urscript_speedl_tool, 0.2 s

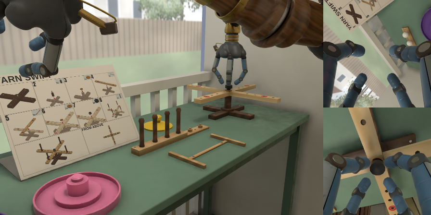R 313 221 1333, -1 100 1, 96 1 -28, 44, tips 0 -32 179, 33 0 179, 0 32 179, -33 0 179. L -261 25 517, -64 58 50, 54 81 -24, 70, tips 0 45 179, 45 0 179, 0 -45 179, -45 0 179. Base. Camera 382, 0 25 97, 100 0 0

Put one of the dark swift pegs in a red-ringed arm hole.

speedl(in_tool([-0.148, -0.063, -0.079, 0.32, 0.45, -0.26]), a=5) # right
rq_move(209) # right
set_thumb([0.000, 0.011, 0.000]) # right
set_index([-0.010, 0.000, 0.000]) # right
set_middle([0.000, -0.008, 0.000]) # right
set_ring([0.006, 0.000, 0.000]) # right
speedl(in_tool([0.001, -0.001, 0.002, 0.00, 0.00, 0.00]), a=5) # left
rq_move(164) # left
set_thumb([0.000, 0.000, 0.000]) # left
set_index([0.000, 0.000, 0.000]) # left
set_middle([0.000, 0.000, 0.000]) # left
set_ring([0.000, 0.000, 0.000]) # left
set_base([0.000, 0.000, 0.00])
